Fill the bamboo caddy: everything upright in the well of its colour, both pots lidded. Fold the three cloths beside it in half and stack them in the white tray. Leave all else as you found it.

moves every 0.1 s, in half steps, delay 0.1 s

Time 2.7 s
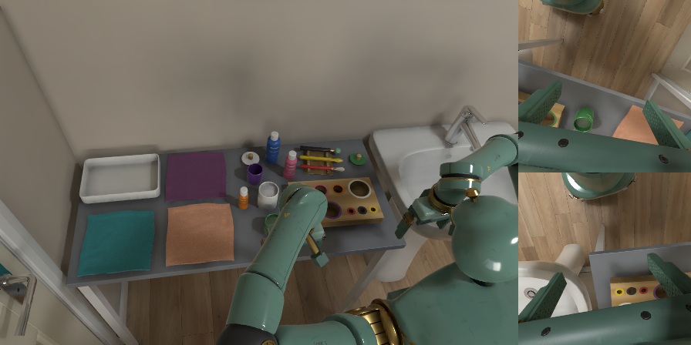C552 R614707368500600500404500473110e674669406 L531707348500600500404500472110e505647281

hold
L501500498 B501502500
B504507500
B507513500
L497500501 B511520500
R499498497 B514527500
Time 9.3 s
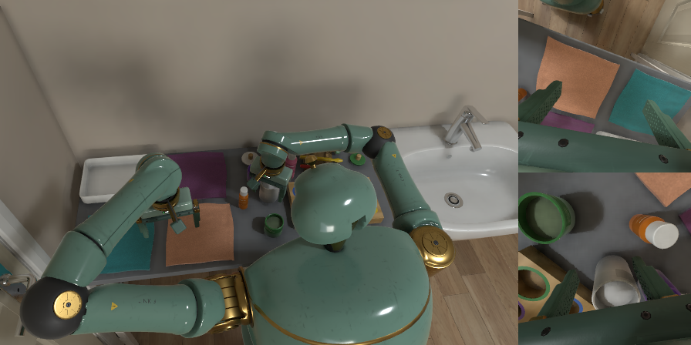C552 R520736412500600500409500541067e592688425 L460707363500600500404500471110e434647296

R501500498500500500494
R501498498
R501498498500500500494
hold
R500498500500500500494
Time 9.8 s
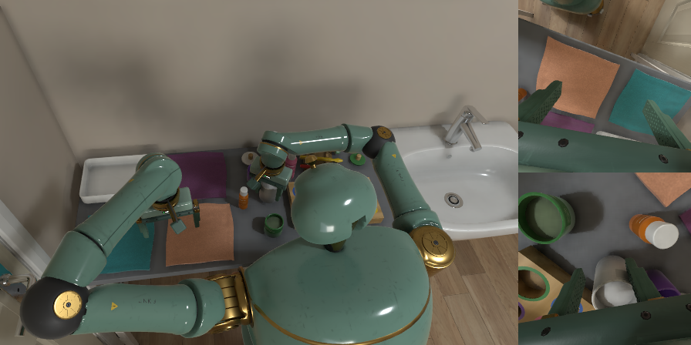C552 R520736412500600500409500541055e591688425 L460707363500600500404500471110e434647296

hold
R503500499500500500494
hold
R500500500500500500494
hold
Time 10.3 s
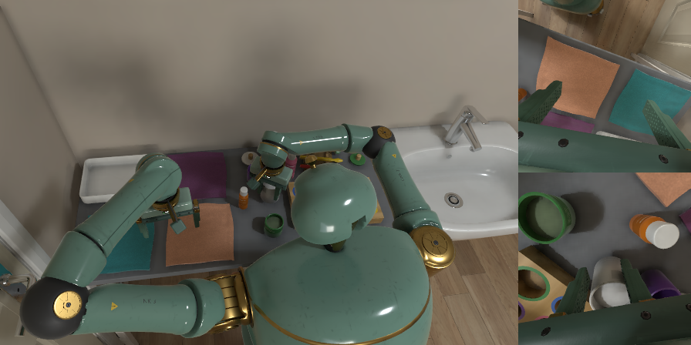C552 R520736412500600500409500541037e592688425 L460707363500600500404500471110e434647296

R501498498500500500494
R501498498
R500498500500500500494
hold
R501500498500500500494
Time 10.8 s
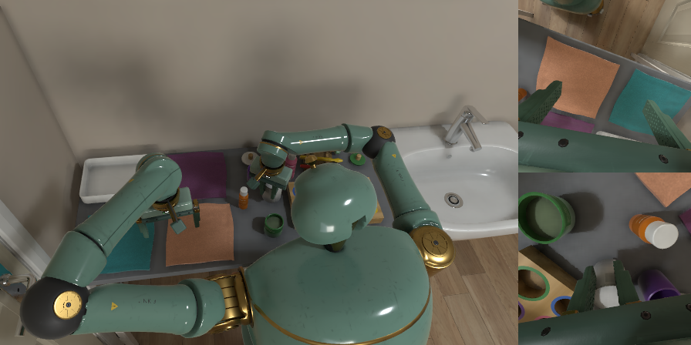C552 R520736412500600500409500541025e591688425 L460707363500600500404500471110e434647296

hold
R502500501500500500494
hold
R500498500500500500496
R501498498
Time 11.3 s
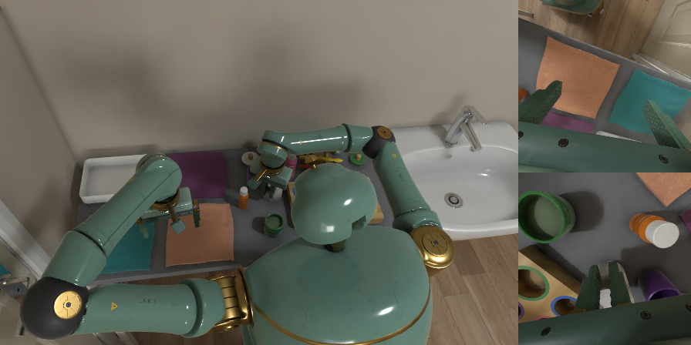C552 R520736412500600500409500541008e592688425 L460707363500600500404500471110e434647296

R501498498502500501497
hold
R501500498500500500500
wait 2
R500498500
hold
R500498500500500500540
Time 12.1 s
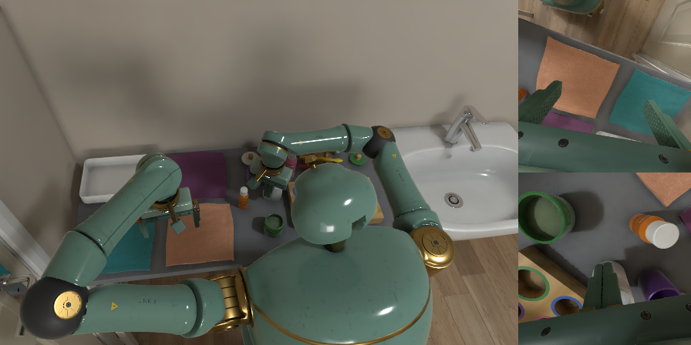C552 R520736412500600500409500541000e592688425 L460707363500600500404500471110e434647296

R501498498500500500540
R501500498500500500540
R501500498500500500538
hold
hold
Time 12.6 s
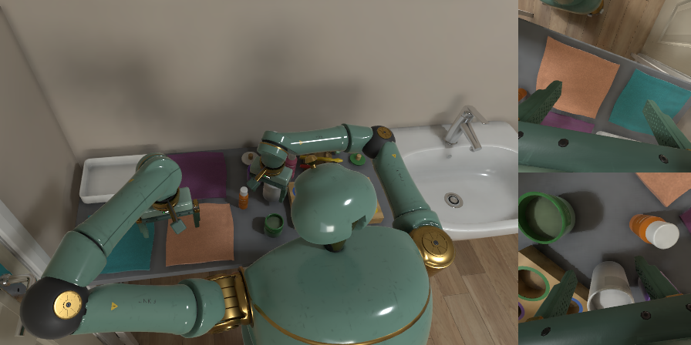C552 R520736412500600500409500541078e592688425 L460707363500600500404500471110e434647296

R502498501
R504498506500494500500
R506500513500488500500
R510500519500484500500
R512500524500482500500
R512500524500480500500
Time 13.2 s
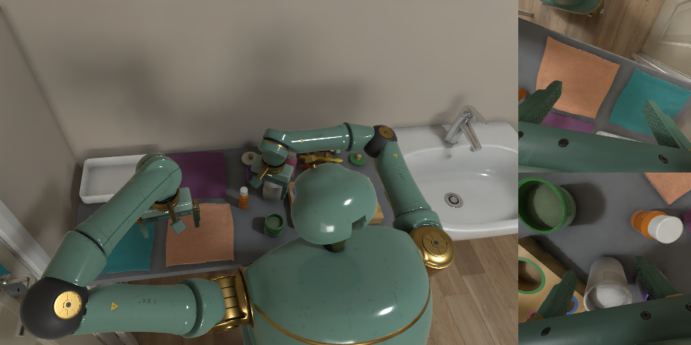C552 R521736414500600500406500534078e593687425 L460707363500600500404500471110e434647296

R512500524502480501500
R512498520502482501500
R507498514500486500500
R503500508
hold
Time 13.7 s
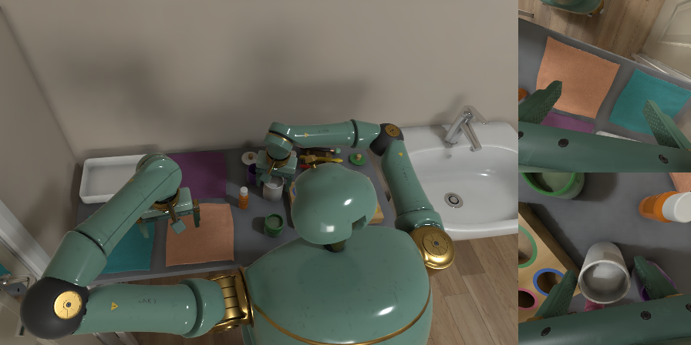C552 R524736420500600500402499518078e597686425 L460707363500600500404500471110e434647296

hold
R501498498500500500487
hold
hold
hold
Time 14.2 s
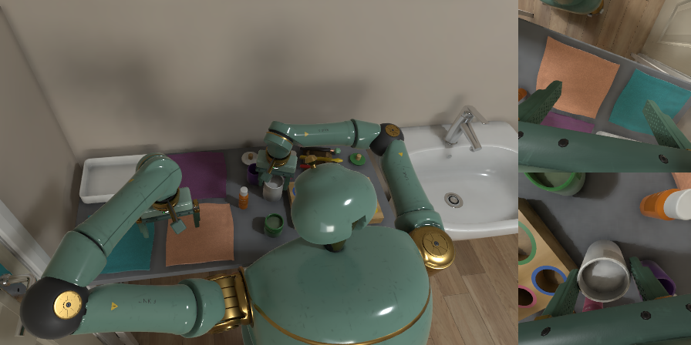C552 R524736420500600500401500517065e597685425 L460707363500600500404500471110e434647296

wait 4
R501498498
hold
hold
hold
R500498500500500500492
hold
hold
R501500498
R501500498500500500497
hold
hold
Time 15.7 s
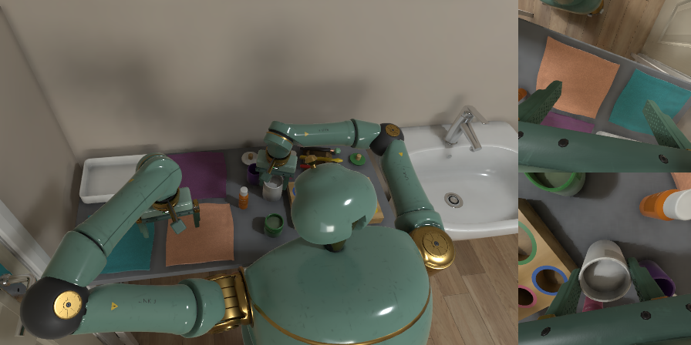C552 R524736420500600500401500517060e597685425 L460707363500600500404500471110e434647296

R501490498
R501476498
R500460500e497482497
R502452501
R513450501
R528454500
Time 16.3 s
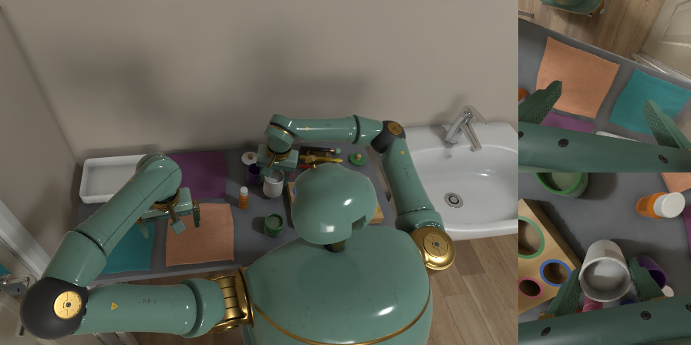C552 R524729420500600500401500517060e597682425 L460707363500600500404500471110e434647296

R549470500500502500500
R568486501501504498500
R578496503
R580498504500504500500
R581498502
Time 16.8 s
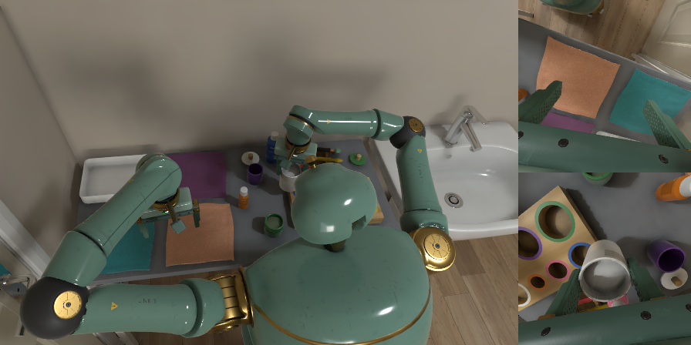C552 R538723421500600500402500519060e610678424 L460707363500600500404500471110e434647296

R581498502500504500500
R581500502e577510485
R581500502499504497500
R581500502
R580500504498502499500
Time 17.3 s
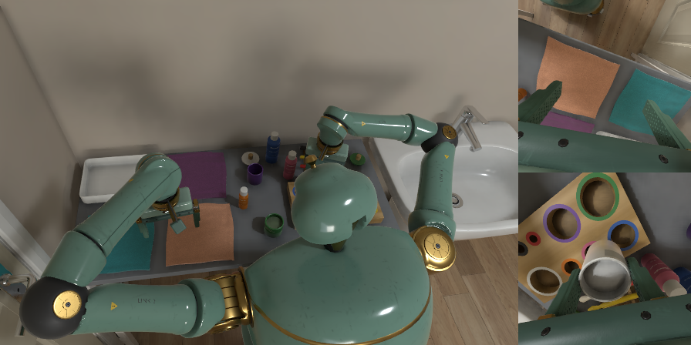C552 R559723422499600501402499522060e632679421 L460707363500600500404500471110e434647296

R582498505500504500500
R583498503
R579500501501504498500
R575500502499504497500
R565500504
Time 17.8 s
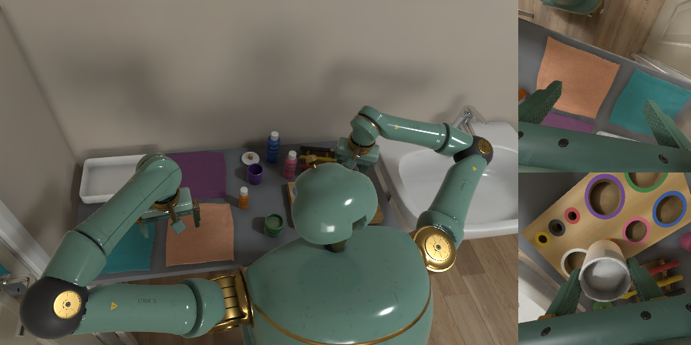C552 R581723423499600501403499525060e652681411 L460707363500600500404500471110e434647296

R555500503500502500500
R536506501
R520514499
R507518499
R503518499
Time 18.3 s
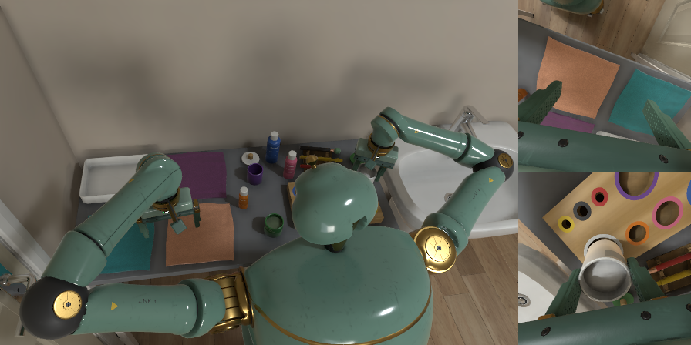C552 R593724424499600500403499526060e662683404 L460707363500600500404500471110e434647296

R500510500
hold
hold
R500504500
R499510502
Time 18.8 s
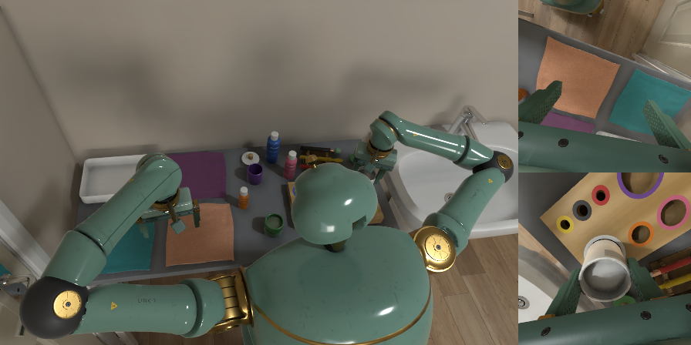C552 R593727424500600500404499526060e662685404 L460707363500600500404500471110e434647296

R499512502
R500512500
R501512498
R501510498
R501506498
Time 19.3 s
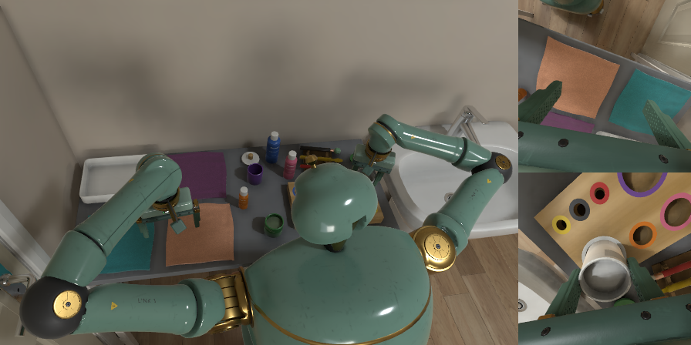C552 R593731425500600500404500526060e662686404 L460707363500600500404500471110e434647296

hold
hold
hold
R500504500
R500510500
R501514498
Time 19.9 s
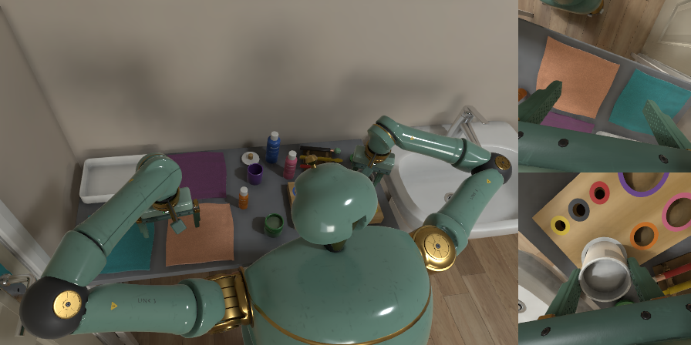C552 R593732425500600500404500526060e662687404 L460707363500600500404500471110e434647296

R501512498
R501508498
hold
hold
R500500500500500500512
hold
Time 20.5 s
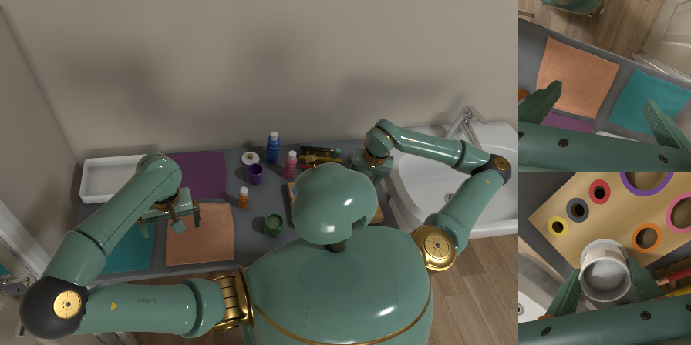C552 R593734425500600500404499526060e663688404 L460707363500600500404500471110e434647296

hold
hold
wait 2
R501488498
R501476498
R500462500
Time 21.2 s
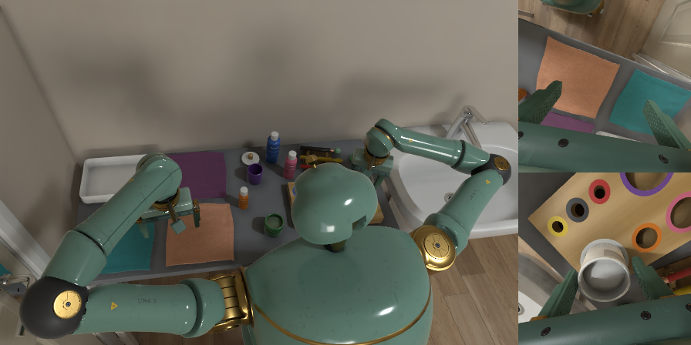C552 R593734425500600500404499526072e663687404 L460707363500600500404500471110e434647296

R496452499
R488450493
R475456486
R456474476500496500500
R440490467498494499500
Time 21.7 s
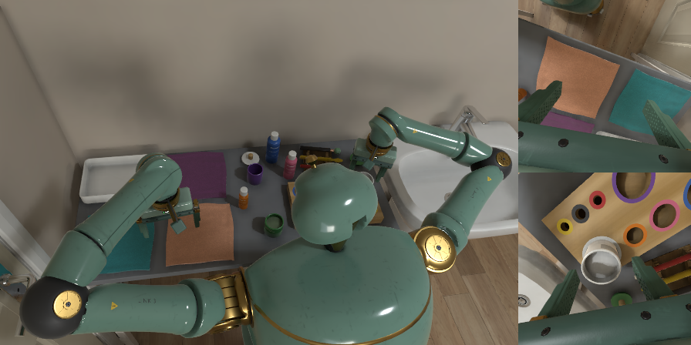C552 R590722423500600501404499526072e660682405 L460707363500600500404500471110e434647296

R431500464498494499500
R429502463500494500500
R428504460502494501500
R428504460499494502500
R428502460499494502500
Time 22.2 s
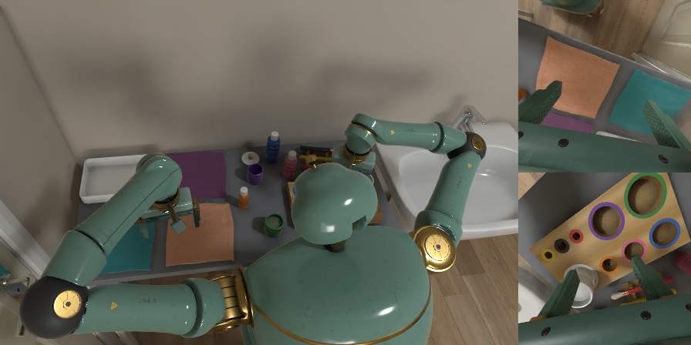C552 R573722414501600501402501521072e644680416 L460707363500600500404500471110e434647296

R429502463499494502500
R429504463499494502500
R429504461499494502500
R428504460499494502500
R428502460499494502500
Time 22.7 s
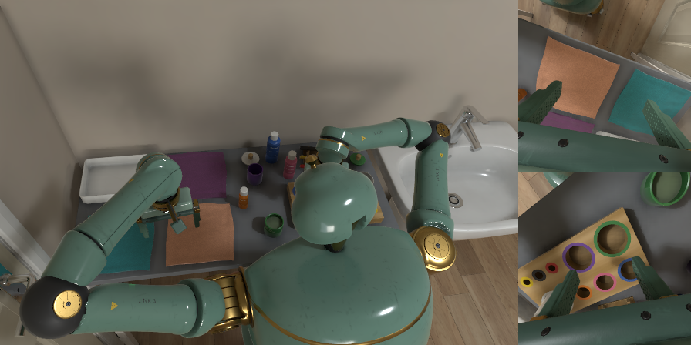C552 R553723404500600500401500515072e622679423 L460707363500600500404500471110e434647296

R429502463500494500500
R429504463500494500500
R429504463501494503500
R432504464501494503500
R447508472499494502500
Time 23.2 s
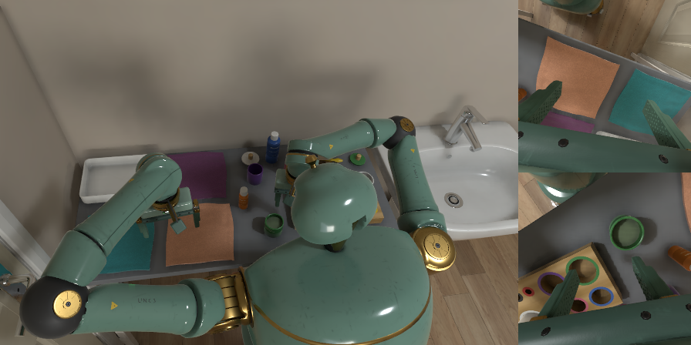C552 R534724393501600500401501510072e599677424 L460707363500600500404500471110e434647296

R462516481499496502500e457518496
R477522489
R486526492
R493532495
R500538496
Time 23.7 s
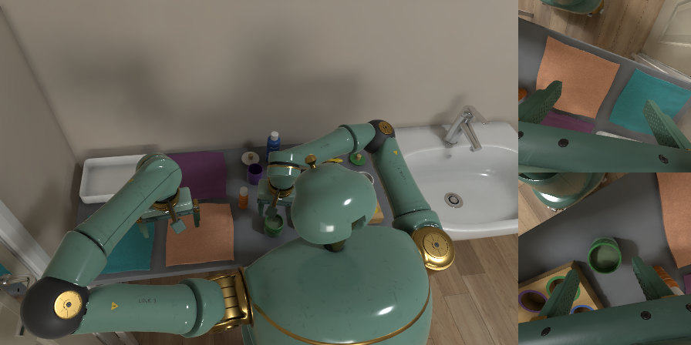C552 R524729388500600500400500507072e588681423 L460707363500600500404500471110e434647296

R501540498
R500540500
R501532498
R503524499
R503512499
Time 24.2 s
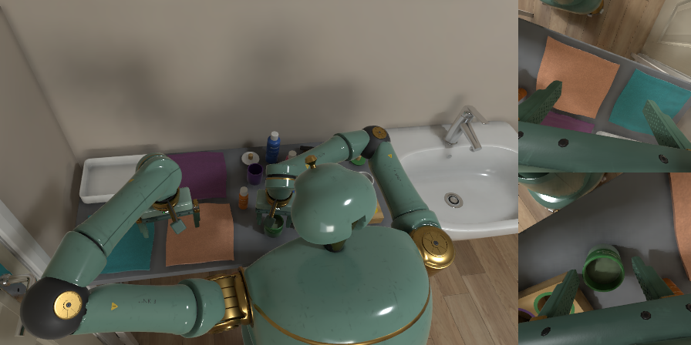C552 R524739388500600500400500507072e588687424 L460707363500600500404500471110e434647296

hold
hold
R500500500500500500487
hold
hold
